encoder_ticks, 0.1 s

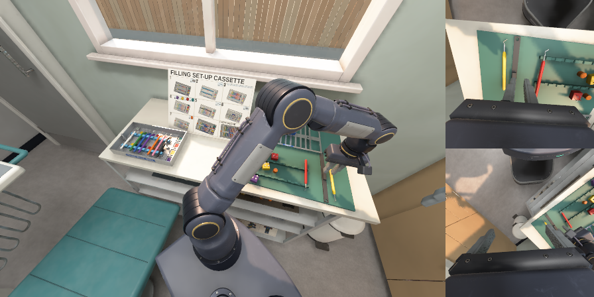R joints -16 13 11 77 -21 99 25, 413 -168 309, 0 0 -100, 0 100 0, 110. L joints -24 45 -2 73 -18 70 66, 536 47 89, -1 0 -100, -59 81 1, 17. Torso joints 414. Base. Head 52 52. Camera 20 59 621, 38 49 -78, 78 -62 0
1866,2191,2168,2922,1815,3180,2328,110,1781,2565,2027,2883,1839,2848,2798,17,414,0,0,2048,2634,2635

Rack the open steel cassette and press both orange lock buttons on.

1866,2191,2168,2922,1815,3180,2328,110,1769,2643,2030,2790,1844,2862,2806,17,414,0,0,2048,2634,2635
